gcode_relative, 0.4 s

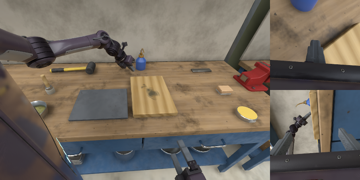R 420 -109 15, 60 80 0, 0 0 -100, 103. L 688 360 67, 57 -18 -80, 11 -95 29, 0. Camera 143 -124 502, 58 49 -64, 66 -75 2

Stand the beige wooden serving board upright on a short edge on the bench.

T1 G91 G1 X0.0 Y0.0 Z0.0 A-0.2 B0.1 C0.0 S73.4
T2 G91 G1 X-1.9 Y-2.1 Z-30.9
